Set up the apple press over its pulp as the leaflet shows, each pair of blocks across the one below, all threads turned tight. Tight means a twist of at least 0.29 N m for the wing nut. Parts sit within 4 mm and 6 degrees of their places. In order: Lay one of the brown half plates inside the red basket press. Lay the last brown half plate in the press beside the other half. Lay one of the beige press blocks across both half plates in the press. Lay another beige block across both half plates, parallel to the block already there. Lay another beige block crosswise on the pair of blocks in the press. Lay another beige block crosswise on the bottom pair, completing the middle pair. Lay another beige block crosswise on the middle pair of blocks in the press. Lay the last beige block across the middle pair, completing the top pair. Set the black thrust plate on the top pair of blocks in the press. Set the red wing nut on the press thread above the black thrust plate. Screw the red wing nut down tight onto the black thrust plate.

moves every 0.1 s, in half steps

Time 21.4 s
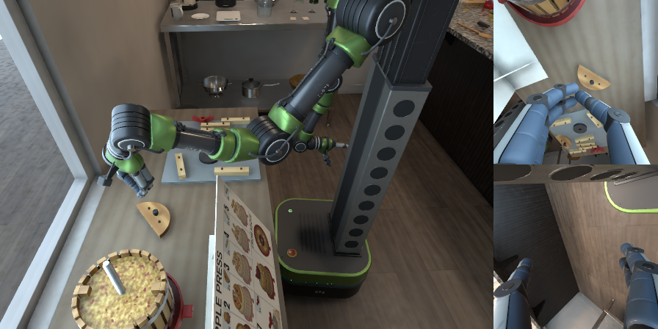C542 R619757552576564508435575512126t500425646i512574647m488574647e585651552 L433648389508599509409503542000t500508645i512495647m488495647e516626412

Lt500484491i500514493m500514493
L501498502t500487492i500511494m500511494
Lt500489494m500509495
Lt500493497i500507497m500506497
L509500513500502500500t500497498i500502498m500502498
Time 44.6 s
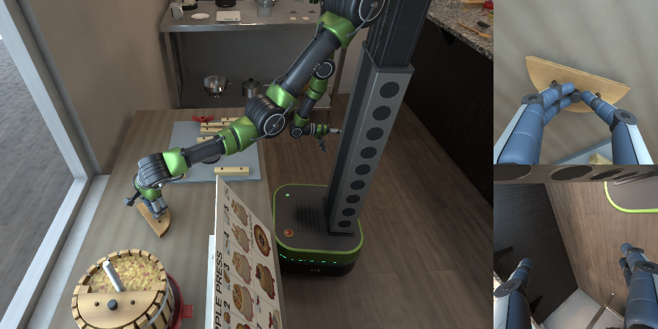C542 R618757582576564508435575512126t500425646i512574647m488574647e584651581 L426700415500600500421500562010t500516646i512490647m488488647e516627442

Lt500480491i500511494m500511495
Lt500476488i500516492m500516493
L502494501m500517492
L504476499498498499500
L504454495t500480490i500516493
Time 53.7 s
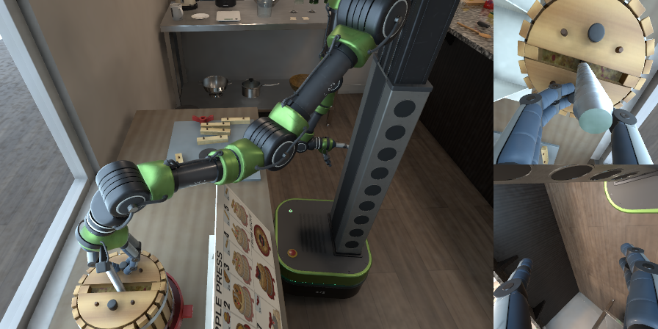C542 R620757551576564508435575512126t500425646i512574647m488574647e585651551 L433657341504600500403504477008t500513644i512490646m488487646e515616396

L502484507t500504500i500496500m500497499
L503462511t500509501i500490500m500493500
L507440527500502500500t500509501i500489500m500492500
L515430548500506500500t500505501i500492500m500494501
L527438577500510500500i500497501
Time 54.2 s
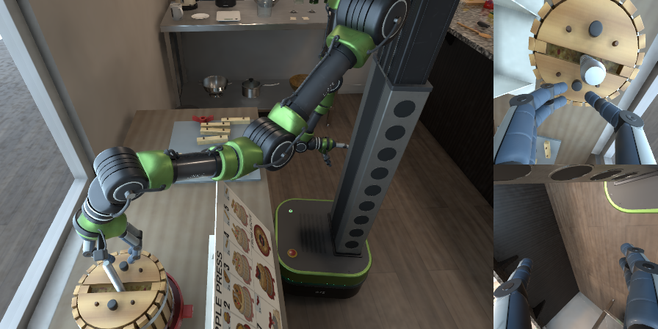C542 R619757551576564508435575512126t500425646i512574647m488574647e586651551 L434650344504600500402504478027t500523645i512478646m488479646e515617397

L536456603500512500500
L544480626500518500500
L547502642502526501500
L553518652502540501500
L557530657502552499500
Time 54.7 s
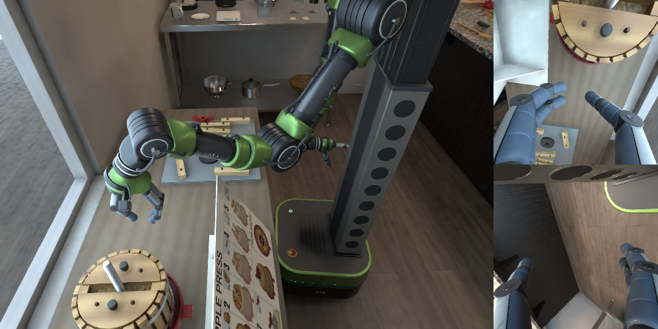C542 R620757551576564508435575512126t500425646i512574647m488574647e586651551 L442646369503600499400503494028t500523645i512478647m488478647e523630410

L559540660502562499500
L561548658502566501500
L562554656502568501500
L567556654502570501500
L570558650502570501500
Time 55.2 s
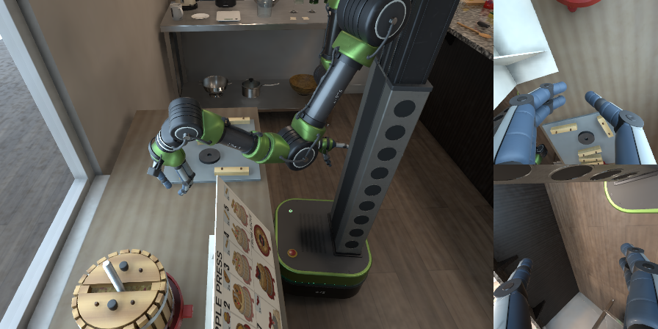C542 R620757552576564508435575512126t500425646i512574647m488574647e586651551 L454656402502600498408503539028t500523645i512478647m488478647e538643425

L575562648504570501500
L578564644504568499500
L583564642504568499500
L586566638504568499500
L589568635504568501500
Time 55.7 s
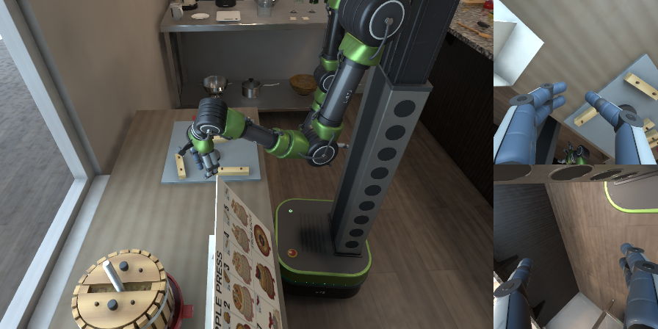C542 R620757552576564508435575512126t500425646i512574647m488574647e585651551 L470669432501600498438502578028t500523645i512478647m488478647e556649437

L589572633504568501500
L589572629504568501500
L583574621504566499500
L576572608504562499500
L562568587502550499500
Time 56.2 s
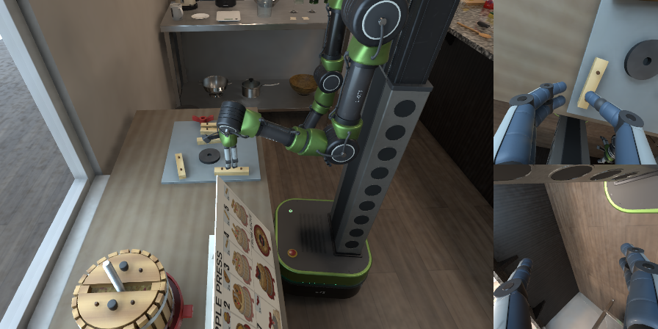C542 R620757552576564508435575512126t500425646i512574647m488574647e585651551 L487684458500600499481501598028t500523645i512478647m488478647e574651441

L546560562502538499500
L528544538502524499500
hold
hold
hold
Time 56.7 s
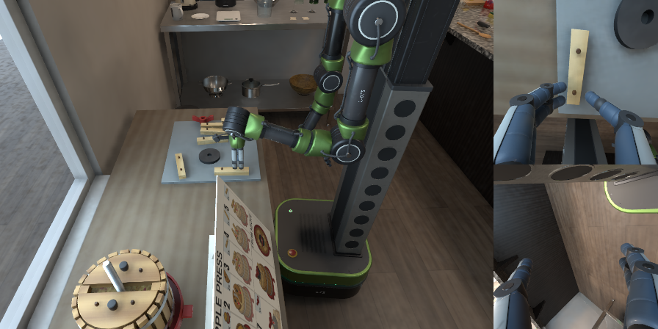C542 R620757552576564508435575512126t500425646i512574647m488574647e585651551 L493692466500600500498500600028t500523645i512478647m488478647e578651440

hold
hold
hold
L502500499
L501502498
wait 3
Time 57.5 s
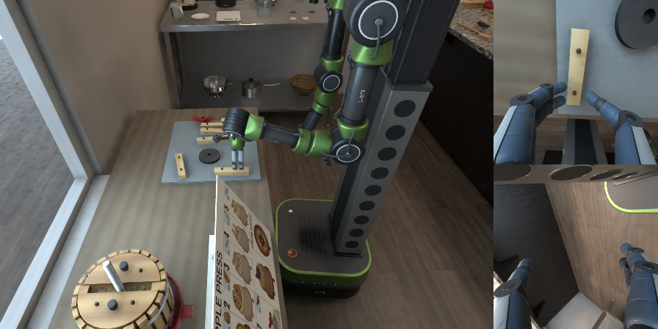C542 R620757552576564508435575512126t500425646i512574647m488574647e585651551 L493692466501600500499500600028t500523645i512478647m488478647e578651440

L501510498499500502500t500505500i500495500m500496500
L501524498
L501534498
L501536498
L502536499
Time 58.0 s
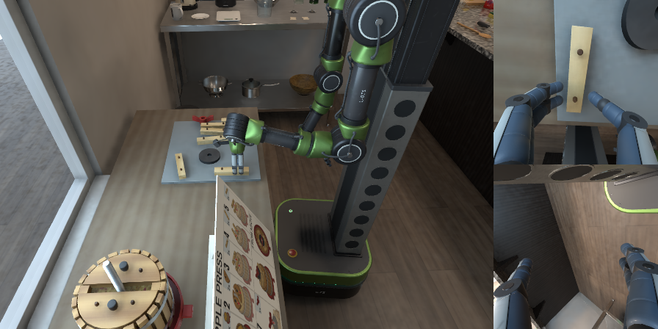C542 R620757552576564508435575512126t500425646i512574647m488574647e585651551 L493698466500600500499500600037t500527645i512473647m488474647e579651440

L502532499
L502522501
hold
L500504500
hold
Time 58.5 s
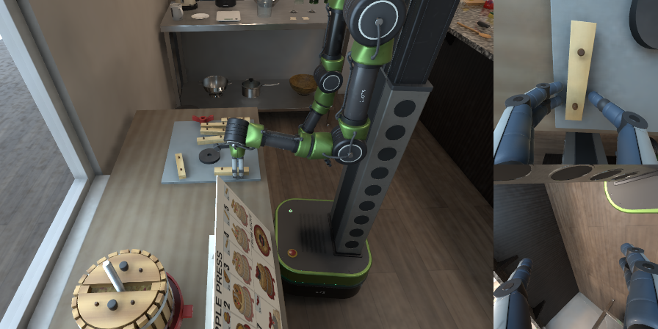C542 R620757552576564508435575512126t500425646i512574647m488574647e585651551 L493702466500600500499500600037t500528645i512473647m488474647e579651440

hold
hold
L502498501t500495500i500506500m500505500
hold
Li500506500m500505500
Lt500496500i500506500m500505500
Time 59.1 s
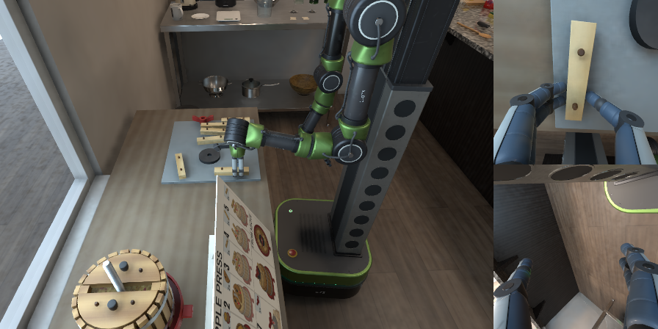C542 R620757552576564508435575512126t500425646i512574647m488574647e585651551 L493702466500600500499500600027t500523645i512479647m488479647e579651440

Lt500496500i500506500m500505500
Lt500496500i500506499m500505500
Lt500499500i500502499m500501500
Lt500491497i500508497m500507498
Lt500482493i500514495m500513495
Lt500476489i500519492m500518492
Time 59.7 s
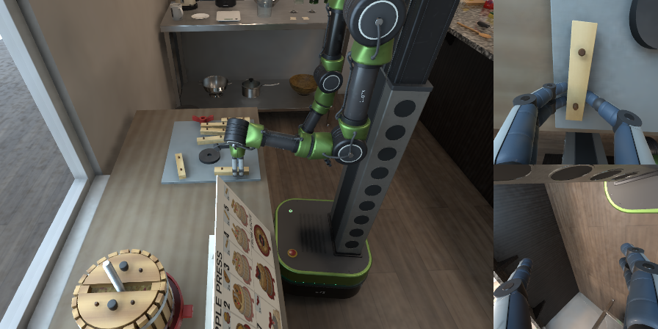C542 R620757552576564508435575512126t500425646i512574647m488574647e585651551 L493702466500600500499500600021t500520645i512482647m488482647e579651440

L501490498t500478490
L497474495t500478490i500520492m500518492
L493448483
L485422466t500479491m500518493
L477396445500494500500
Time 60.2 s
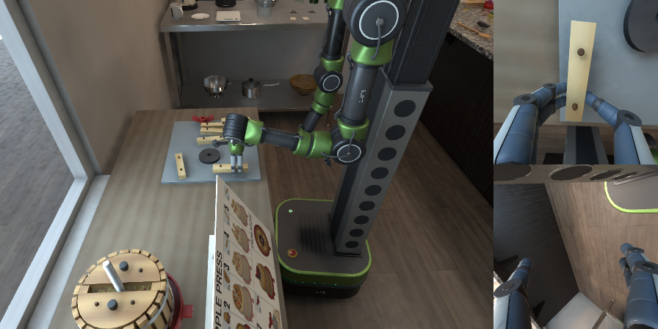C542 R620757552576564508435575512126t500425646i512574647m488574647e585651551 L492696465500600500499500600020t500519644i512482647m488482646e578651440

L472378427500484500500
L468368413499472502500
L466366404501458504500
L463366399503448509500
L461368394506444514500
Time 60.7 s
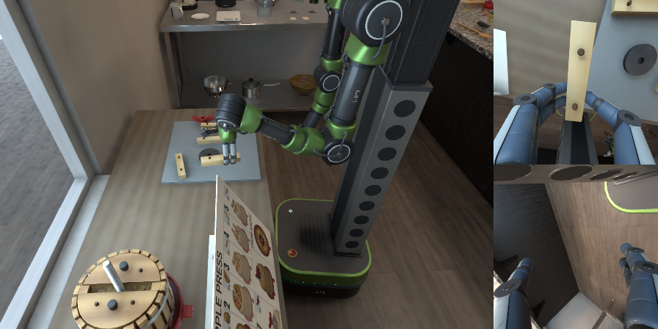C542 R620757552576564508435575512126t500425646i512574647m488574647e585651551 L485668446497600501477498597020t500519644i512482647m488482646e567651440

L458374389507444517500
L457380385507444517500
L455388378508444515500
L452396373505444510500
L449408364503444503500
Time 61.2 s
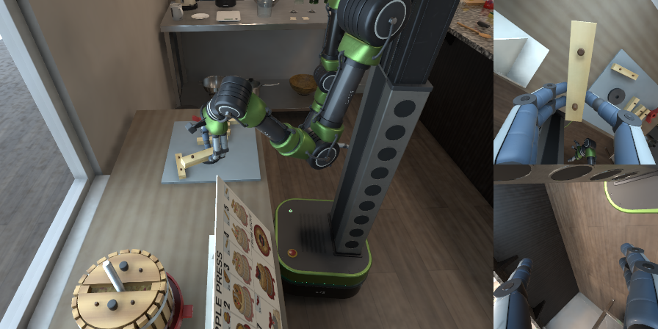C542 R620757552576564508435575512126t500425646i512574647m488574647e585651551 L475643422485599504441488580020t500519644i512482647m488482646e552648431

L444424358501442496500
L440446351500444487500
L440466346498446480500
L439488342497450476500
L441506340499454477500
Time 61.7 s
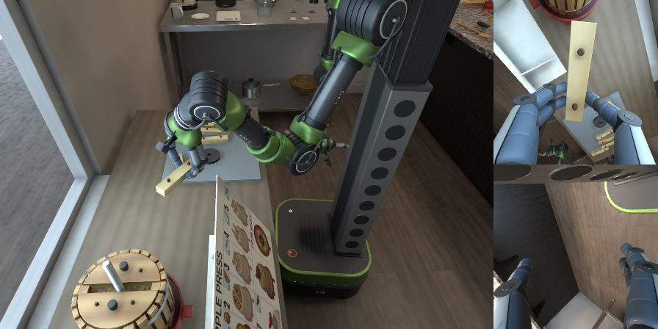C542 R619757551576564508435575512126t500425646i512574647m488574647e585651551 L462633390494600500414495550020t500519644i512482647m488482646e533638415

L441522342499454481500
L443534343499450489500
L445546348497448495500
L448554353496450499500
L451558364496456499500
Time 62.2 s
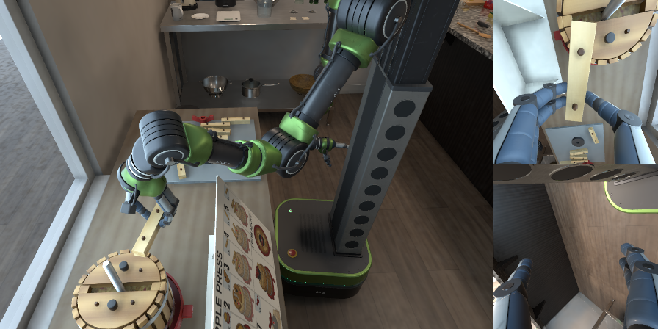C542 R620757551576564508435575512126t500425646i512574647m488574647e585651551 L450640357504600501401503517020t500519644i512482647m488482646e524626401

L457560379496466501500
L466558404498474501500
L478554435498480501500
L488540465498486501500
L496524486
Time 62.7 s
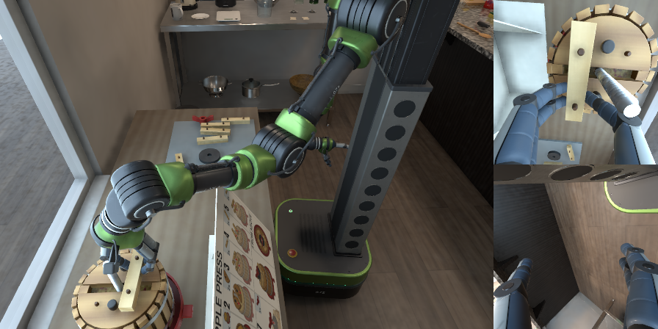C542 R620757551576564508435575512126t500425646i512574647m488574647e585651551 L443650338504600502400504497020t500519644i512482647m488482646e520618393

hold
L501502502
hold
hold
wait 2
L503496505
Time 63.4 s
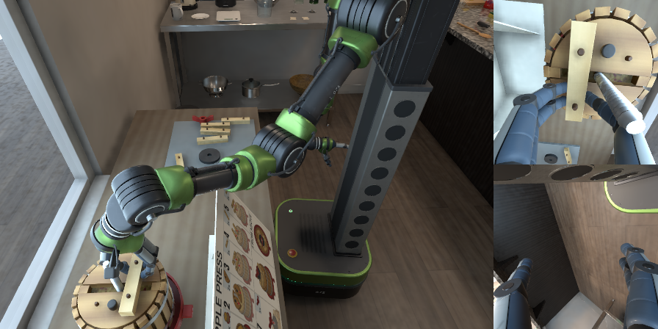C542 R620757551576564508435575512126t500425646i512574647m488574647e585651551 L443653337504600501400504495020t500519644i512482647m488482646e521619393

hold
hold
hold
hold
L501502502498500499500
L501506502496502499500
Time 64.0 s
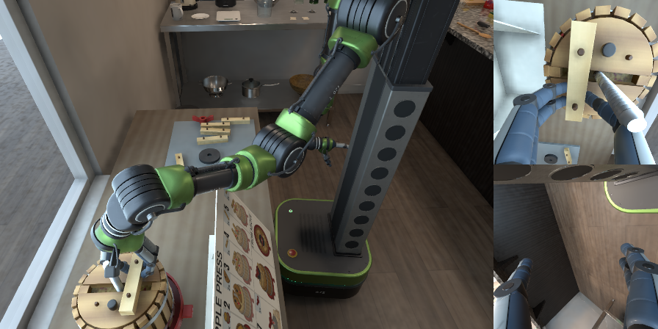C542 R620757551576564508435575512126t500425646i512574647m488574647e585651551 L443653337504600500400504495020t500519644i512482647m488482646e521619393

L501510502
L501510502
L501512502498500499500
L503512503
L504512501
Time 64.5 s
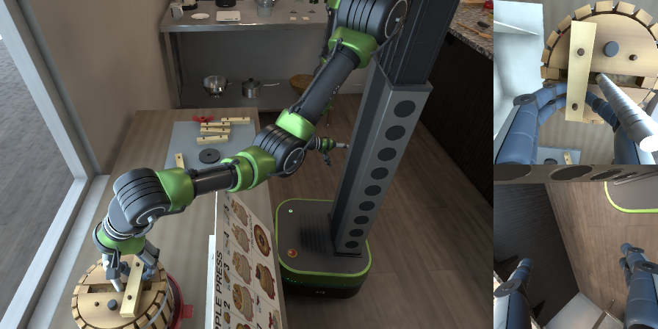C542 R620757551576564508435575512126t500425646i512574647m488574647e585651551 L443656337504600499400504496020t500519644i512482647m488482646e521620394

L504510501
L502508501
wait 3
L501502502t500489497i500511497m500510497
Lt500501500i500501500m500501500
L501500502t500502500i500499500m500499500
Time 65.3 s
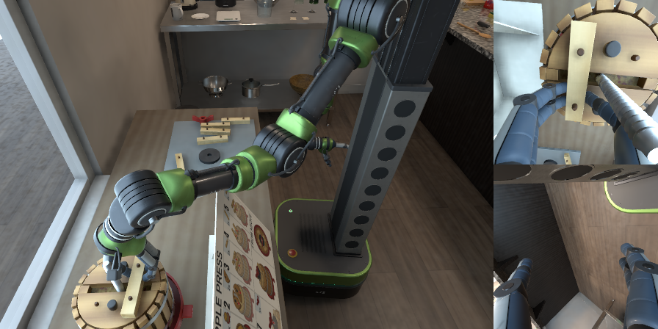C542 R620757551576564508435575512126t500425646i512574647m488574647e585651551 L443657337504600499400504496022t500520645i512481647m488481647e521620394

L501496502t500503500i500497500m500498500
L501480502t500503500i500497500m500497500
L503462505t500504500i500496500m500496500
L505444525t500502500
L510438551i500497499
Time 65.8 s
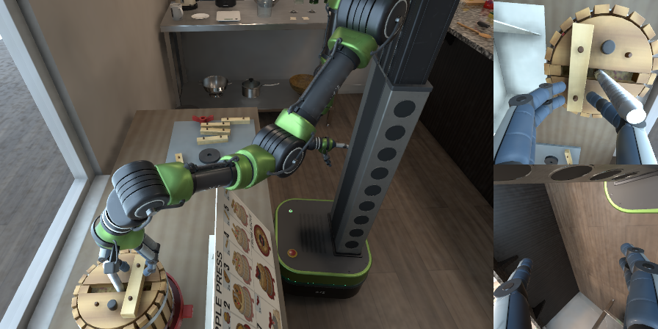C542 R619757551576564508435575512126t500425646i512574647m488574647e585651551 L443651339504600499400504496031t500524645i512476647m488476647e521620394

L517450591t500501501m500498500
L523468626500502500500
L529488653500508500500t500501501
L532502666500514500500t500501500
L532514670501522498500
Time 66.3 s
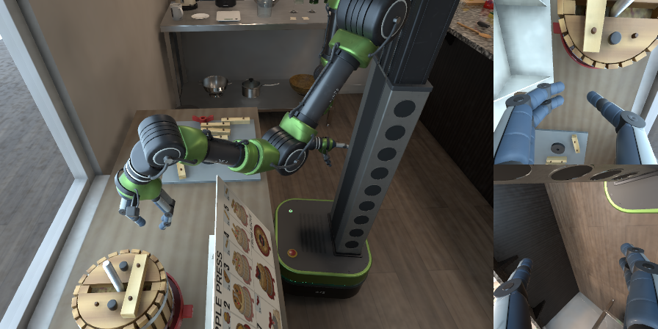C542 R620757551576564508435575512126t500425646i512574647m488574647e586651551 L447647366503600498400503501033t500526645i512475646m488475647e525631407

L534522671501526498500
L534526671502528499500
L534530671502530499500
L537532670502532501500
L539534668502534501500
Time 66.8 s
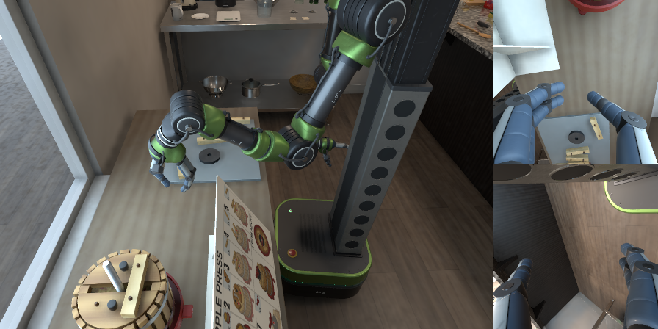C542 R620757552576564508435575512126t500425646i512574647m488574647e586651551 L453652398503600497402504520034t500526645i512475646m488475647e536642425

L542536667502536501500
L546536666502538501500
L548536667504540501500
L549536665504542501500
L551534664504544499500
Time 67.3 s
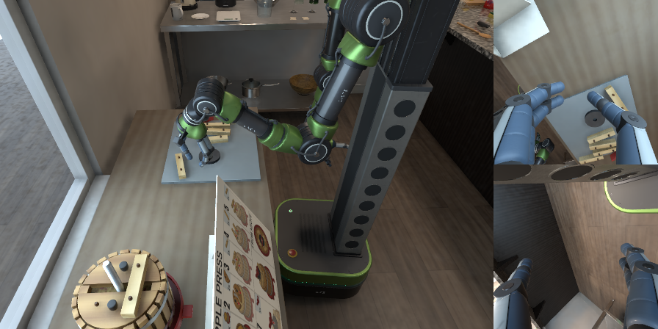C542 R620757552576564508435575512126t500425646i512574647m488574647e585651551 L462659433501600497411503546034t500526645i512475646m488475647e550648437

L551534664502546499500
L552534662502546501500
L552534662502546501500
L554534662504546501500
L553534664504546501500
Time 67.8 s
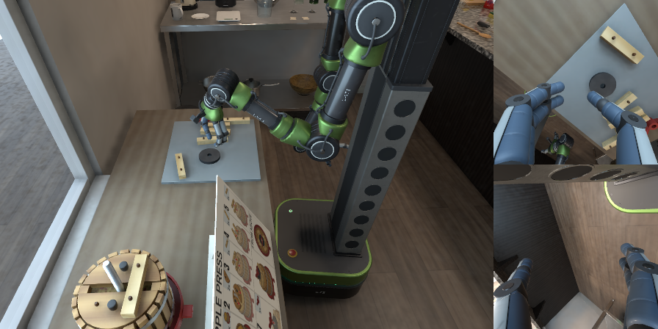C542 R620757552576564508435575512126t500425646i512574647m488574647e585651551 L474667471500600497433502575034t500526645i512475646m488475647e560650443

L553534664504546499500
L554534662504546499500
L554536662502546499500
L554536662502546501500
L553536664504548501500
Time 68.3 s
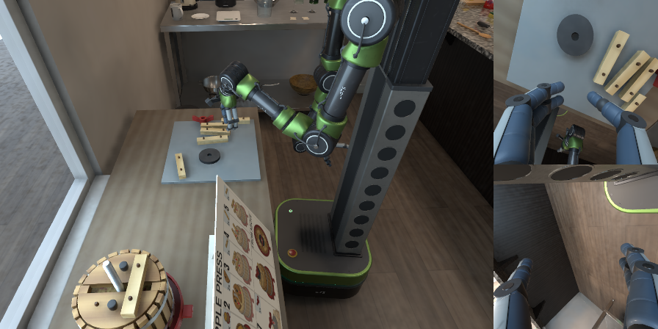C542 R620757552576564508435575512126t500425646i512574647m488574647e585651551 L484674502500600498458502591034t500526645i512475646m488475647e561650448

L551536664504548499500
L552540662504546499500
L550544659504540499500
L550550653504530499500
L545552641502522499500
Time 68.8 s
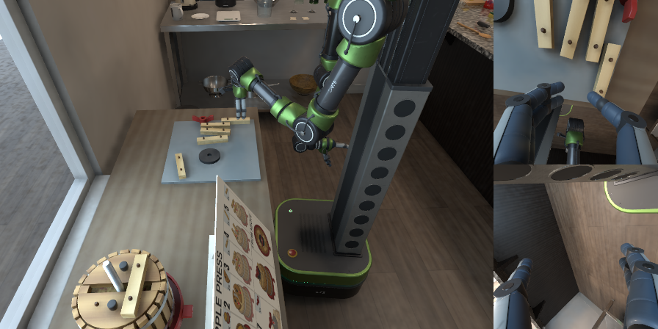C542 R620757552576564508435575512126t500425646i512574647m488574647e585651551 L494683535500600499488501599034t500526645i512475646m488475647e555647459

L536552609
L526548575502508501500
L514534538
L506518516
hold
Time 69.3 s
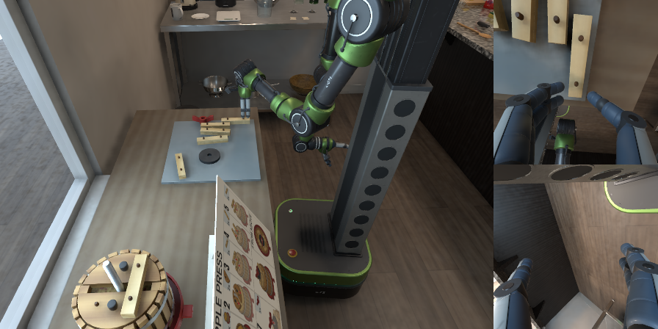C542 R620757552576564508435575512126t500425646i512574647m488574647e585651551 L499692551500600499495501600034t500526645i512475646m488475647e553645466

hold
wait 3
L501498496
L500500494
hold
hold
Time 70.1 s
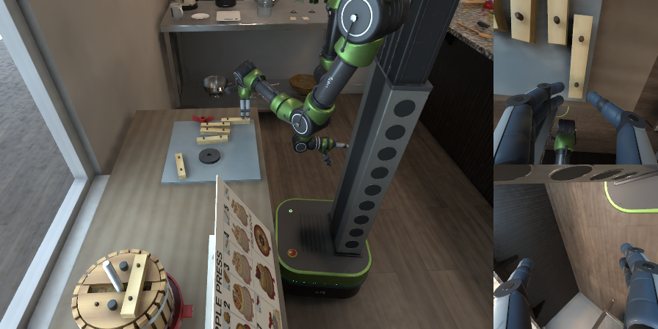C542 R620757552576564508435575512126t500425646i512574647m488574647e585651551 L499692551500600500495500600034t500526645i512475646m488475647e553645466

hold
L502508501t500502500i500499500m500499500
L504520501
L504530501
L502532501i500499500m500499500
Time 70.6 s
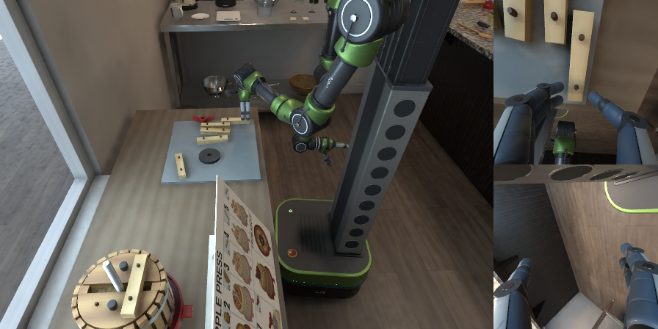C542 R620757552576564508435575512126t500425646i512574647m488574647e585651551 L499696551500600500495500600036t500528645i512474646m488474647e553645466

L502532499502498501500
L502530499
L502520499
L502510499500500500500
hold
